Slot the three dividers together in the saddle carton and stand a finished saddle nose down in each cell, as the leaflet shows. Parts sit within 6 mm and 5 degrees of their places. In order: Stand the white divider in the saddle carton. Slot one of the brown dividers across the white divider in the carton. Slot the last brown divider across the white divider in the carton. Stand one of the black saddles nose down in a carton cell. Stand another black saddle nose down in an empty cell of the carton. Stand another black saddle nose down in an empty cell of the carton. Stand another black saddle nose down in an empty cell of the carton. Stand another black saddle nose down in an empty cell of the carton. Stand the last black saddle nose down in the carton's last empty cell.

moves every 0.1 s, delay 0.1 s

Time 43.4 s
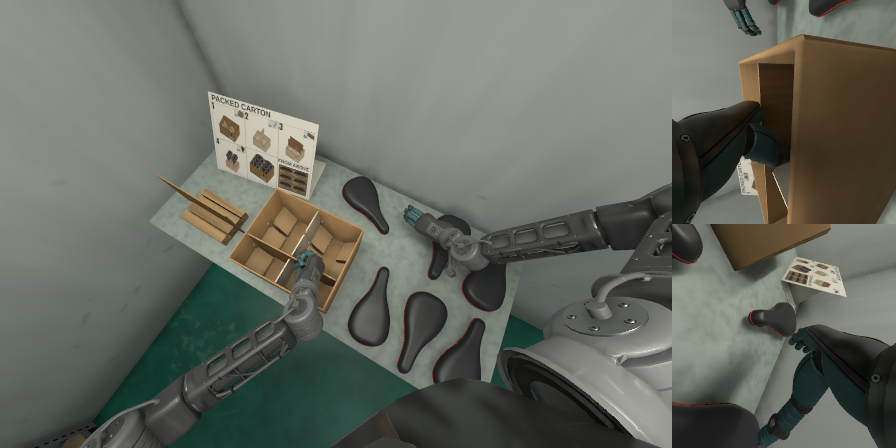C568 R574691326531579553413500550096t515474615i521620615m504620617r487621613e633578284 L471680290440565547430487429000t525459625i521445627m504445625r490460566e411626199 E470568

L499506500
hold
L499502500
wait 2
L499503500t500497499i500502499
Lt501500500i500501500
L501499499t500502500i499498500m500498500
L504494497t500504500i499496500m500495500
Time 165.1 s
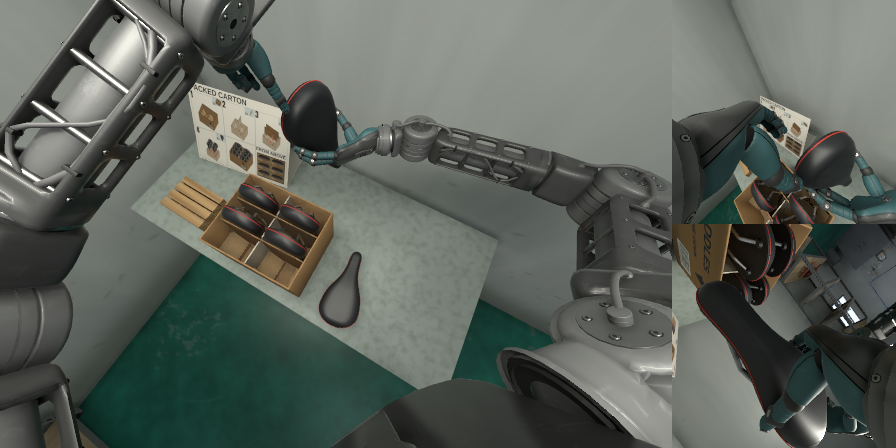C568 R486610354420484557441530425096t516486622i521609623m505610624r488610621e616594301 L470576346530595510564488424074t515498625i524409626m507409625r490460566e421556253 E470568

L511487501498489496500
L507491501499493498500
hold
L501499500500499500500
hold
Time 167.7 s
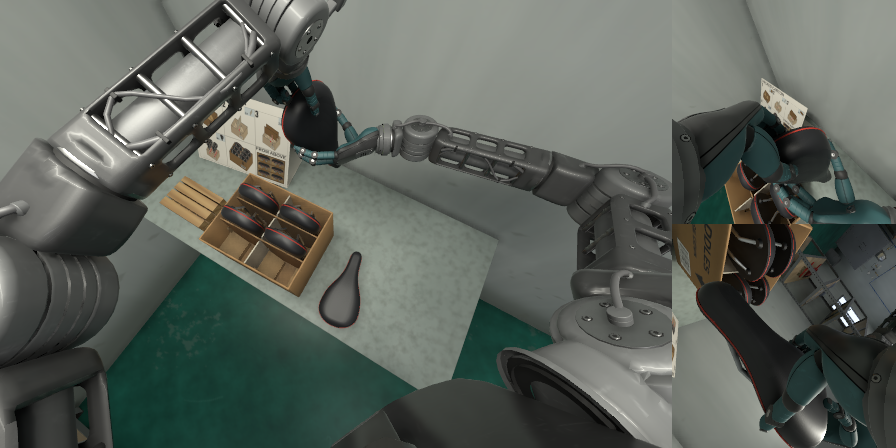C568 R486610354420484557441530425096t516486622i521609623m504610624r488610621e616594301 L482590351530595505571481432033t515481624i524433626m507433626r490460566e432551257 E470568

Lt504458484i497520493m499521491
Li497520493r500500497
R499499501 Li497521492m499521490r500500497
hold
R499499500 Lr500500497
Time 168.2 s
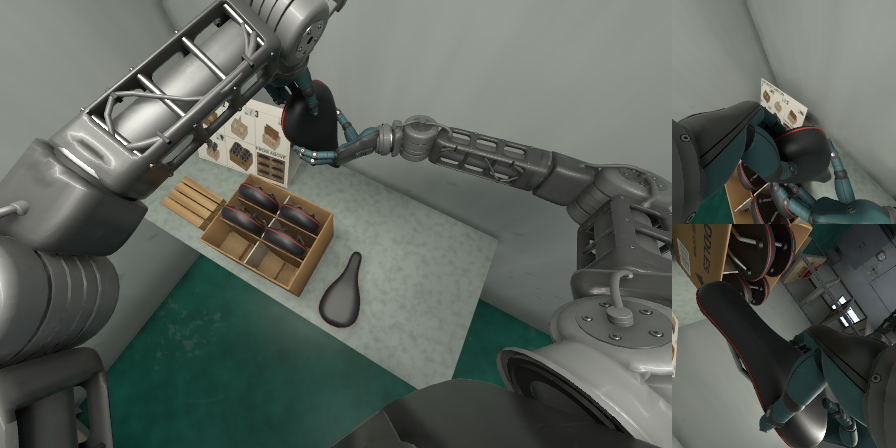C568 R486610354420484557441530425096t516486622i521609623m504610624r487610621e616594301 L482590351530595505571481432029t515477624i524434625m507433625r490460561e432551257 E470568

R499499500
Lr500499497
Rt493534502m500487501
R500499500500500500500t496517503i499486504m500493501r501491503
Rt501500500i500499500m500500501r500500501 Lr500499498
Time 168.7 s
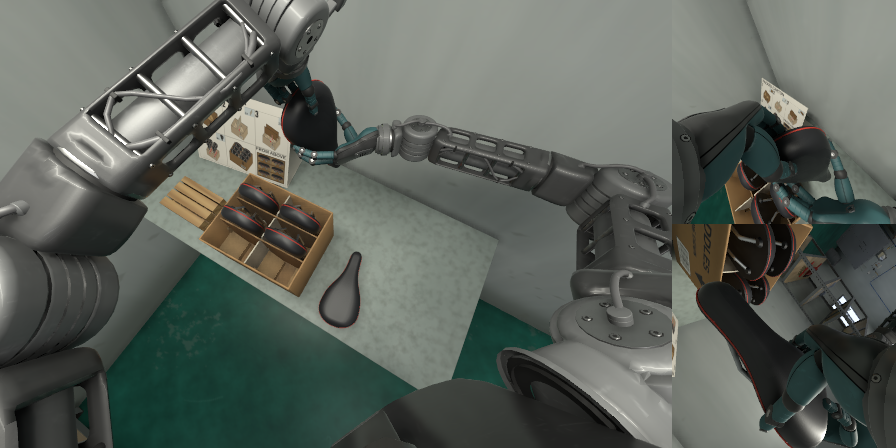C568 R485609354420484557440530425096t516486622i521609623m504610624r487610621e616594300 L482590351530595505571481432029t515478624i524434625m508434625r490459558e432551257 E470568

R502499497t500498500i500502499m500502499r500502499
R506499494t499496499i500503498m500504497r500503497
R515500488t498492496i500509493m500509492r500508494 L498500499500501501500
R524500481t497486491i499515489m500514489r500511492 L494498497501504501500
R528501475498500499500t502490493i499509493m500508494r500507495 L487494492501507502500
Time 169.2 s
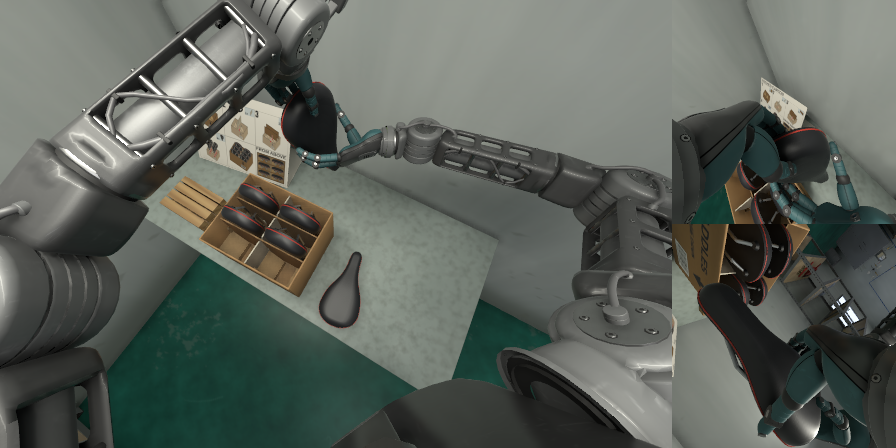C568 R491609349420484558440530425096t516476618i522618616m504620617r487619615e622590296 L481590350529595504570482431029t514478624i524434625m508433625r490458556e431551257 E470568

R526503474496501499500t500496496i500502499m500501500 L480492487501511502500
R519507476493502499500t499501499 L475490484502515503500
R511512479490504498500 L472489482502517504500
R505516482486505497500i500499501 L471490481502518504500t506460484r499499500
R501518484484506496500 L470492481502518503500e465501477
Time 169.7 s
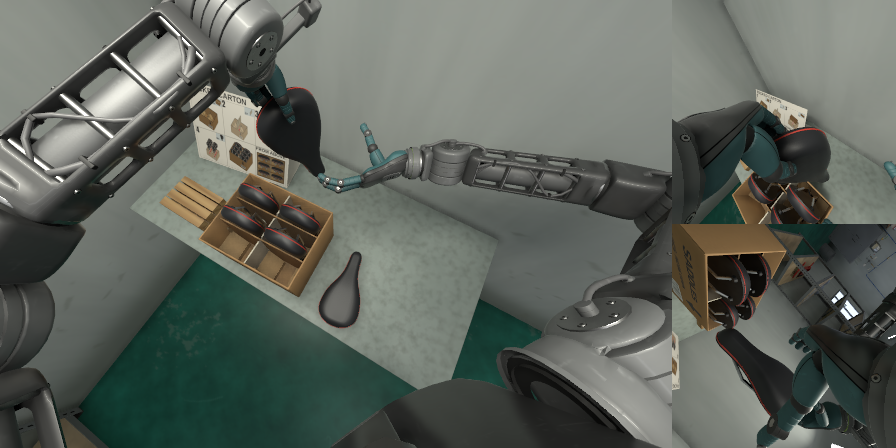C568 R500613337422494563438522425096t515473614i521620615m504621617r487621613e630580290 L469586343524597501553488416029t514478624i524434625m508433625r490458556e413551248 E470568

R500518485483506496500 L470495480502517503500e467502476
R499519485482506496500 L471497480502517504500e469503474
R500520485482506496500 L471500480502518504500e472506475
R499518485482506496500 L471501480501518504500e473508473
R500519485483507496500 L471502481501518504500e476509474
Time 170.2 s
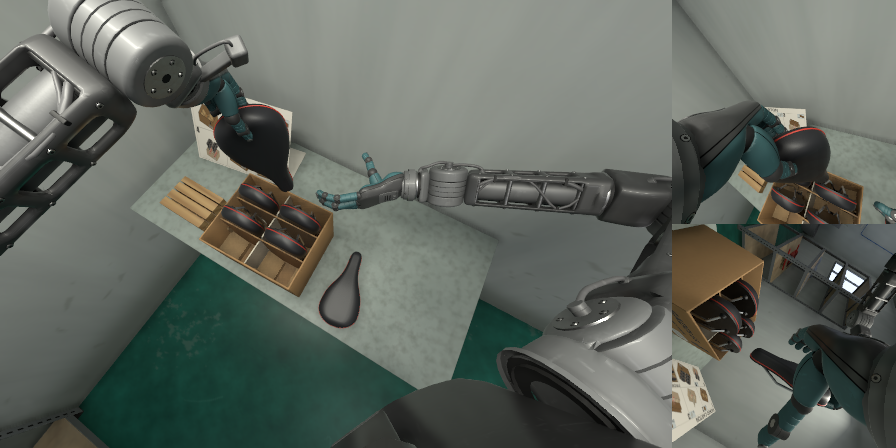C568 R501624330430520569430503428096t515473614i521620615m504621617r487621613e631580289 L454585332517598498523494403029t515478624i524434625m508434625r489457556e397554235 E470568

R500519485483507496500 L471504481502518504500e478510474
R501521485482506496500 L471507480502517503500e478511471
R501521485482506497500 L471508480502517503500
R502523484483506497500 L472508481502517504500
R503524483483506496500 L472511480501517504500
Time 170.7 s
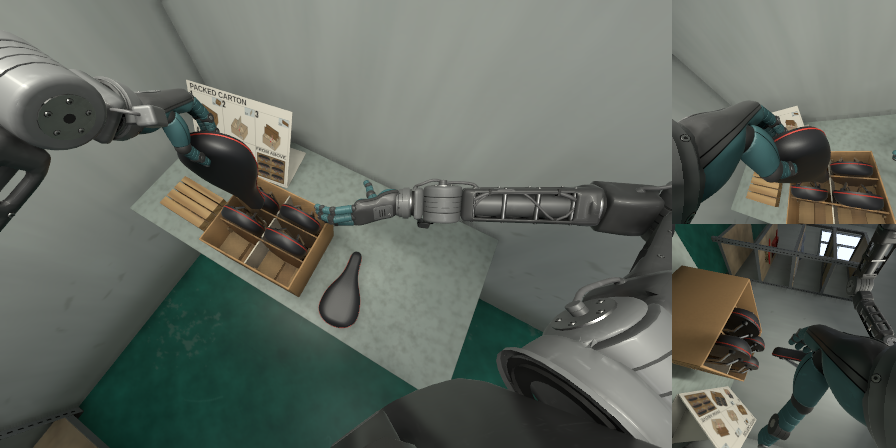C568 R501636321440547565422486439096t515473614i521620615m504621617r487621613e631585287 L438589322510599498491498400029t515478624i524434625m508434625r489457556e386560220 E470568

R503523484482506496500 L472513480501517504500
R502522485482506496500 L472514482502517504500
R502523484482506496500 L474515483502516504500
R502523484483506496500 L476515483501515503500
R503523485483507496500 L480511486501512502500e494506482
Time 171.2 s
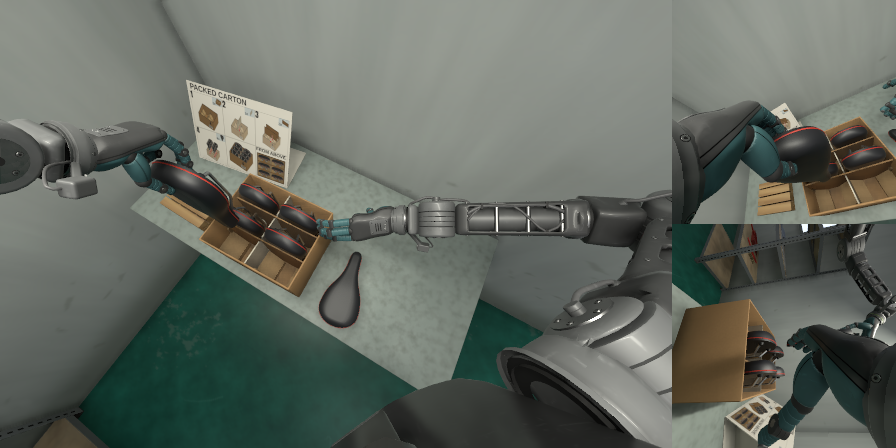C568 R503651311452572551414474457096t515473614i521620615m504621617r487621613e630591286 L422597311502600499460500409029t515478624i524434625m508434625r489457556e380567207 E470568

R502522485482507496500e498515494 L485508490501508502500e496502487
R502522485482506496500 L491504495500505501500
R502521485483506496500 L497501498
R503520486483506496500
R502521485482506496500
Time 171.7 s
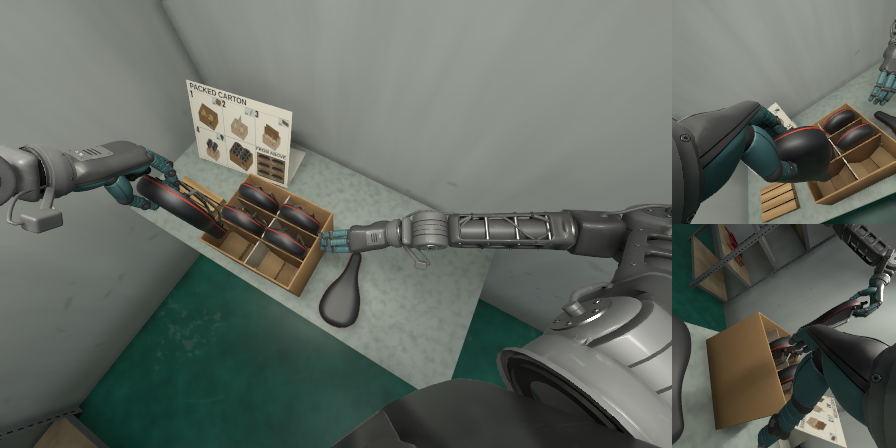C568 R504662303462587532408469475096t515473614i521620615m504621617r487621613e628597284 L418599308500600500452500412029t515478624i524434625m508434625r489457556e379567204 E470568

R502521486482506496500
R502521487483507496500
R502520486483506496500
R502521485482506496500
R502520488482506497500 L500499500501500501500
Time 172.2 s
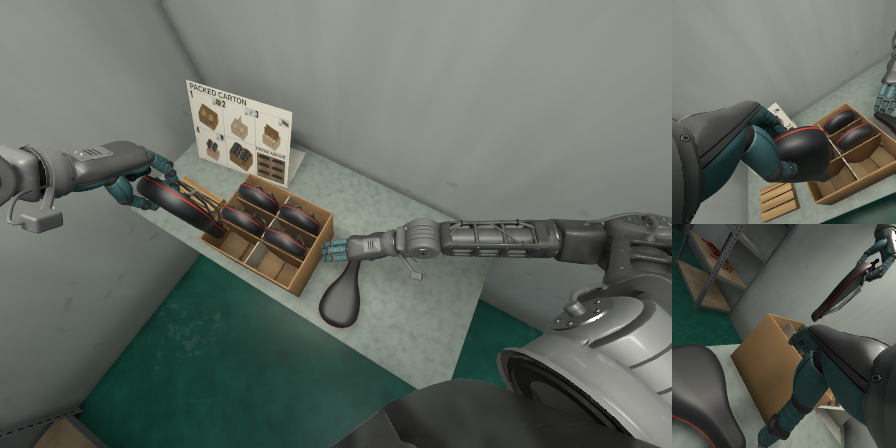C568 R506673294471595506404471495096t515473614i521620615m504621617r487621613e626603283 L418600308500600499452500412029t515478624i524434625m508434625r489457556e379567204 E470568

R501519489483507497500
R500517491483507496500 L500499500500500500500
R500516491482506496500
R499515494482506496500
R499514494483506496500
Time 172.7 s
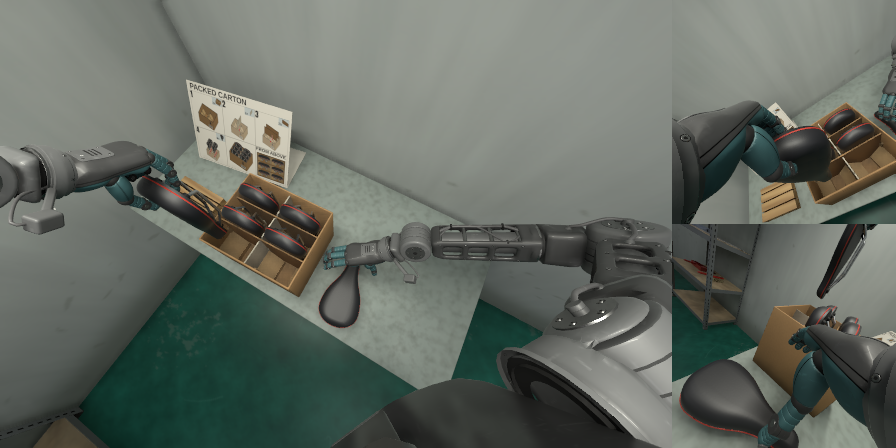C568 R507683288477594475403481517096t515473614i521620615m504621617r487621613e622608283 L418599308500600500452500412029t515478624i524434625m508434625r489457556e379567204 E470568

R499515493483506496500
R500515493483506496500
R500515494483506497500
R500514494484506497500
R499512494487505497500
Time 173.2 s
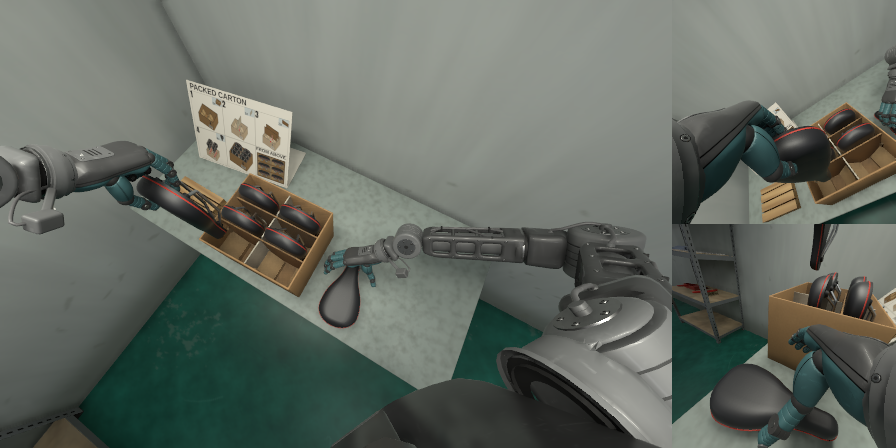C568 R506690283478585451405493530096t515473614i521620615m504621617r487621613e618614282 L418600308500600500452500412029t515478624i524434625m508434625r489457556e379567204 E470568

R499509496490504497500
R500505498494502499500
Lt506459483i497520493
R500500500500500500500
hold
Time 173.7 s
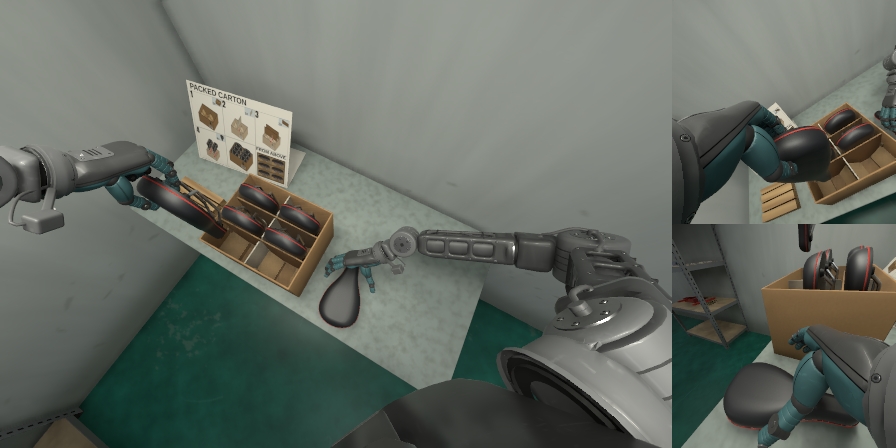C568 R506693281478578442406500535096t515473614i521620615m504621617r487621613e617616281 L418600308500600500452500412029t516478624i524434625m508434625r489457556e379567204 E470568

hold
L499505500t504465487i497518494m497518492
L499511500t503469490i497515495m497516494
L500510499t503472492i498514496m498515495
L500503500t502474492i499513496m500513495
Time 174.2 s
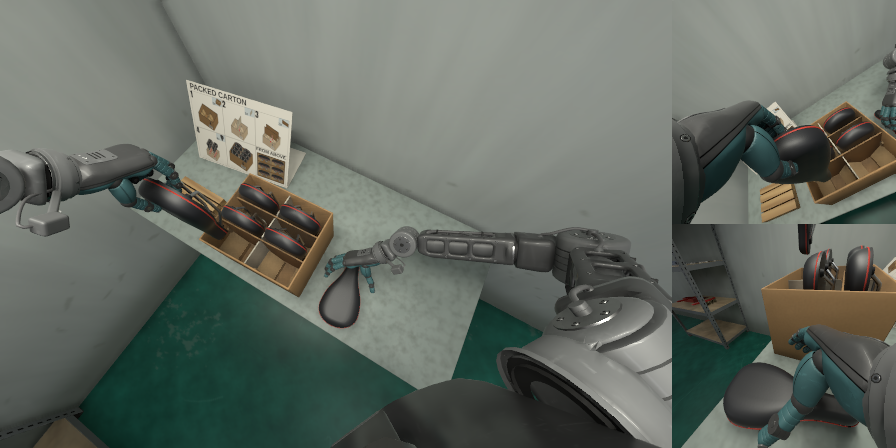C568 R506693281478579442406500535096t515473614i521620615m504621617r487621613e617616281 L418603308500600500452500412029t517478624i523433625m505434626r489457556e379569203 E470568

Lt501476493m500512495
Lt500477494i498512497m500511496
L500499500i498511497
Lt500478494m500510496
L500500500
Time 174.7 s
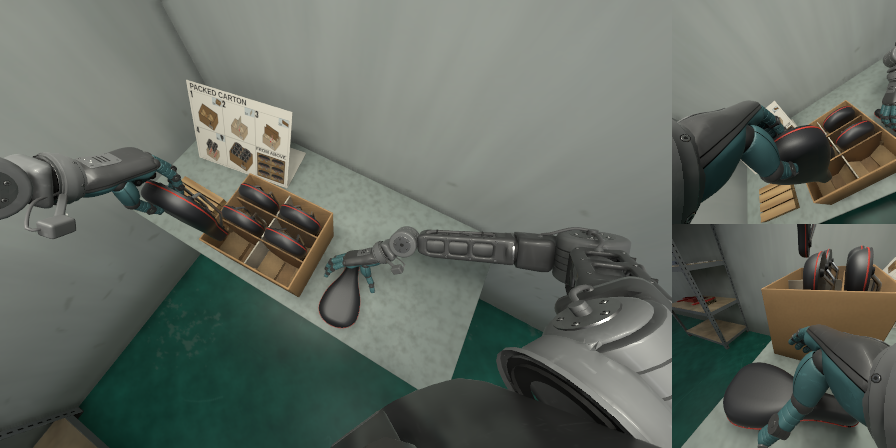C568 R506693281478579442406500535096t515473614i521620615m504621617r487621613e617616281 L418603308500600500452500412030t516479624i524433626m506434626r489457556e379569203 E470568

R500503500 L500503500t500479495i499510497
R500506498 L500508500500501500500
R499512496 L501517500
R499516495 L501525500501502501500
R499518495 L501533500
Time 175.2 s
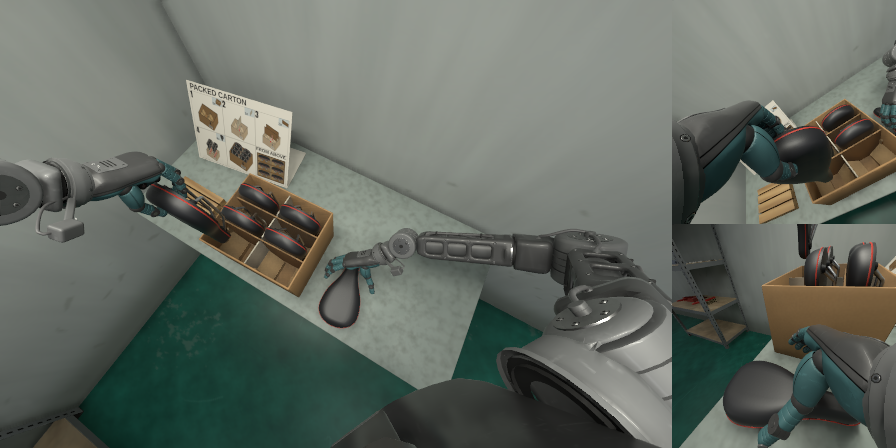C568 R506697280478579442406500535096t515473614i521620615m504621617r487621613e616618280 L418609308500600500451500413030t516479624i524434625m506434626r489457556e379572203 E470568

R498519494 L500540500e501512499
R498519494 L500544501e501513498
R498519495 L500545501e502515500
R499519496 L500547500e503516502
R498518495 L500547500
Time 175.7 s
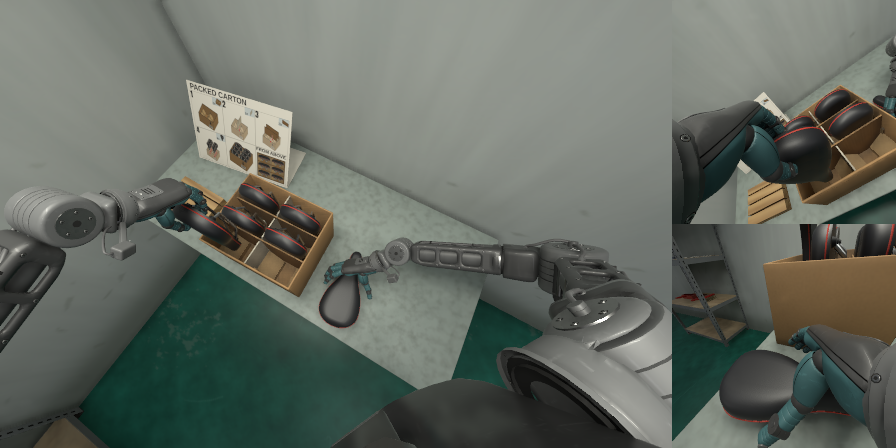C568 R505707277478578442406500535096t515473614i521620615m504621617r487621613e612624276 L419631308499600501450500413030t515479624i524434625m506434626r489457556e380580202 E470568

R498517495 L500545500
R498516496 L500542500
R499511498 L500535501
R499506499 L500528501500500501500
R499503499 L500519500
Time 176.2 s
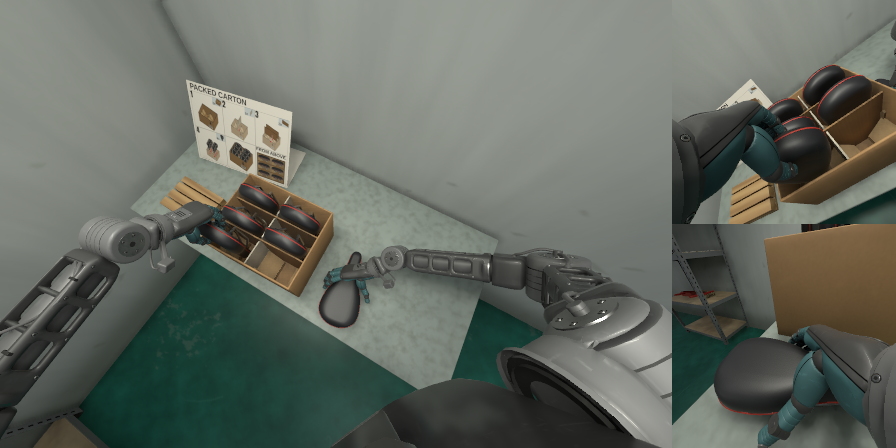C568 R504714275478578442406500535096t515473614i521620615m504621617r487621613e608628274 L419653308499600501450500413030t515479624i524434625m506434626r489457556e382588203 E470568

L500511500
R500501500 L499504500
L500501500
hold
hold
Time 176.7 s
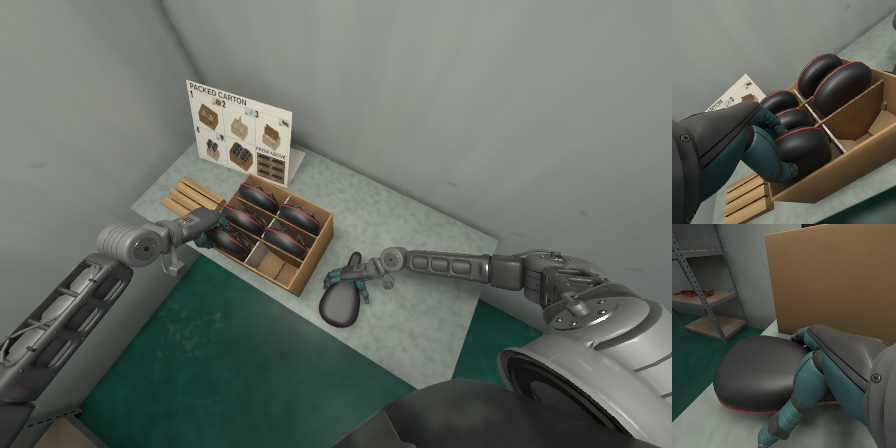C568 R504715275478579442406500535096t515473614i521620615m504621617r487621613e608628273 L419658308498600501450500413030t515479624i524434625m506434626r489457556e383589203 E470568

Lt500479495
Rt500503502i500493504m500493504r500493505
Rt500512508i500487509m500487508r500486508 L499501499501500500500
Ri500487508m500487508r500486508 L499504498502500499500
Ri500499501m500488505r500486504 L499507497503499499500
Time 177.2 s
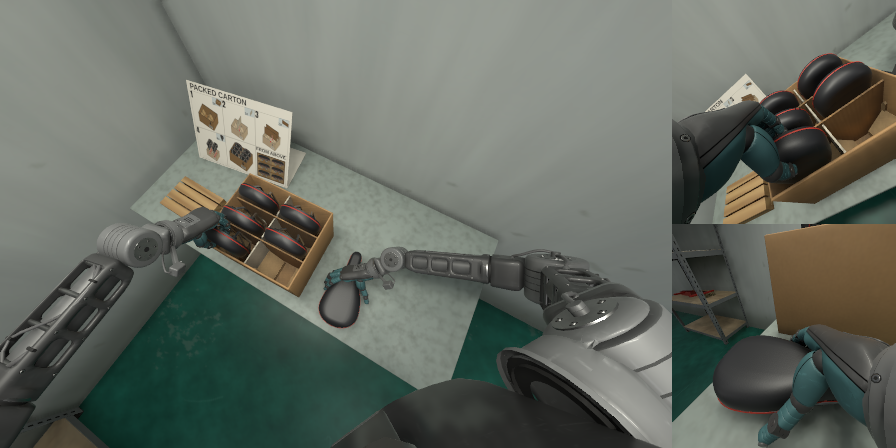C568 R504715275478579442406500535096t515479619i522614620m504612622r487612619e608628273 L418659308498600502450501413030t515479624i524434625m506434626r489457556e383590202 E470568

Rt500507503i499504497m500487502r500488501 L499508497503499499500
Rt500506502i499498500m499500500r500496500 L500508497502500500500
R500501499500499499500t501521505i499482506m500499500 L499507499
R500501499t501537506i499473508m500494501
Rt501548504i499468508m500488501
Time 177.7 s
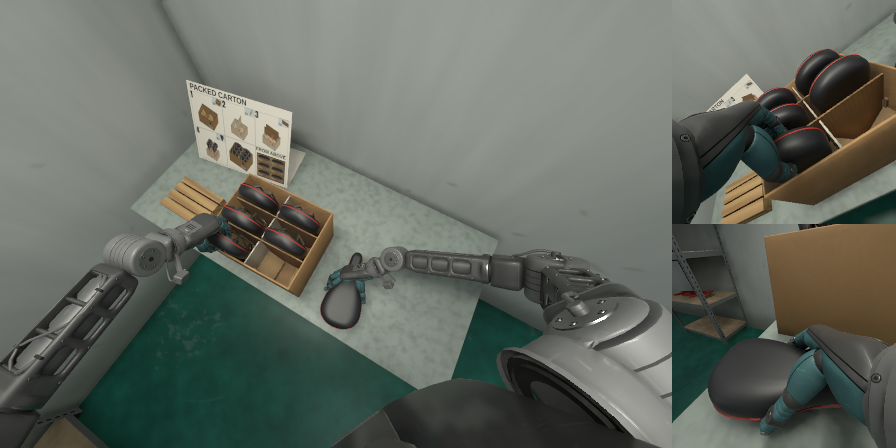C568 R504715275478579442406500534096t515485622i522612622m504604625r487602621e608628274 L418663307499600505450504413030t515479624i524434625m506434626r489457556e383592201 E470568

Rt502549504i498471507
Rm500493500
Rm501494500
hold
L500499499
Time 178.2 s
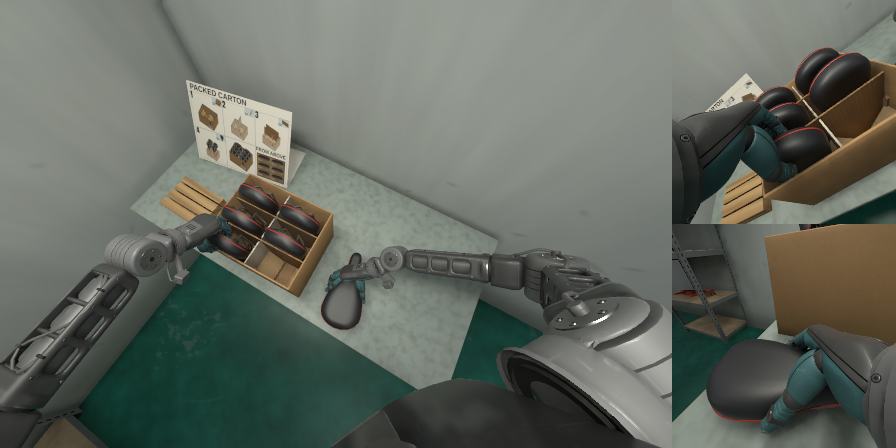C568 R504715275479579442406500534096t514485622i523610622m503600626r487602621e608628274 L418663307499600505450504413030t515479624i524434625m506434626r489457556e383592201 E470568

hold
hold
hold
L499499500500498500500e499496501
L499499500500497500500
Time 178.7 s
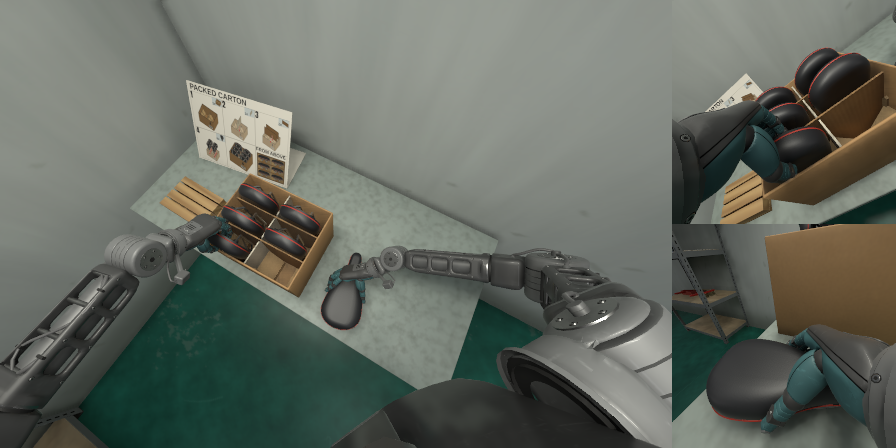C568 R504714275479579442406500534096t514485622i523610622m503600626r487602621e608628274 L418663307499600505451504413030t515479624i524434625m506434626r489457556e383591201 E470568

hold
Rt504548503i497472506
hold
hold
L500501499t500489498i499505499m500505498
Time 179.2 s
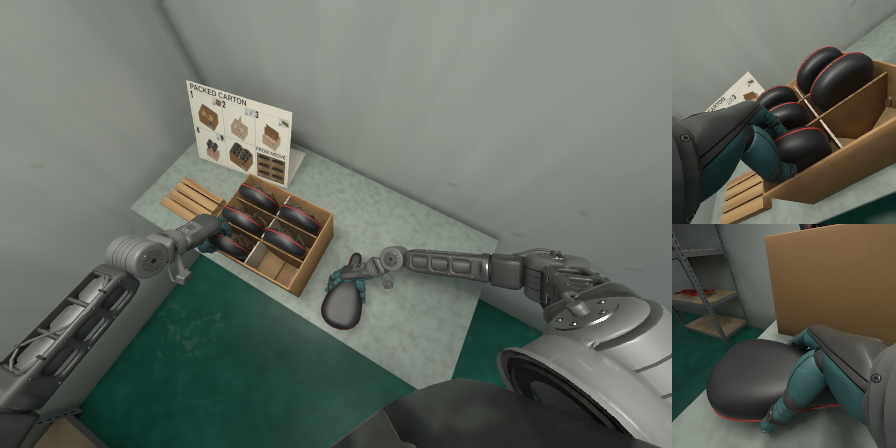C568 R504715275479579442406500534096t514485622i523611622m503600626r487602621e608628274 L418663307499600505453504412030t515479624i524434625m506434626r489457556e382591201 E470568

R500501499 Lt501500500i500501500m500501500
R500495499 L500501500t500502500i500498500m500498500
R499487500 Lt500504500i500496500m500496500
R498474501 Lt500509499i500488499m500487499r500501502
R499465502t505548504 L500498500t500520499i500477500m500477499r501502506
